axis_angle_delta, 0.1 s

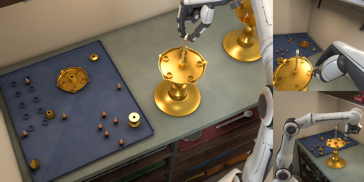R 557 -153 258, -6 29 -96, 91 40 7, 2, tips 22 49 177, 23 81 178, 9 64 89, -15 61 79, -31 60 72. Base. Camera -40 506 1182, 46 -34 -82, -60 -80 -1

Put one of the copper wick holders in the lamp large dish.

position: -0.3 0.1 -1.9; rotation: -0.48 0.77 0.42 1.1; gripper: 0.0; thumb: 0.2 1.2 -0.3; index: 0.2 -1.2 -0.4; middle: 0.0 0.0 0.0; ring: 0.0 0.1 -0.1; little: 0.1 -0.1 0.0
base: 0.0 0.0 0.0
